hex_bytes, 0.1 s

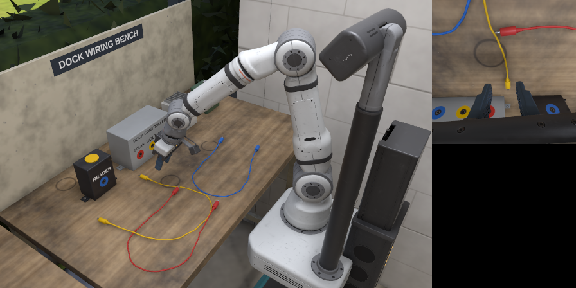R -182 783 982, -33 93 16, -46 -1 -89, 36. Camera 1761, 0 58 81, 100 1 0

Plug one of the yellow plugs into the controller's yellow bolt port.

7648168968017C4819ABB
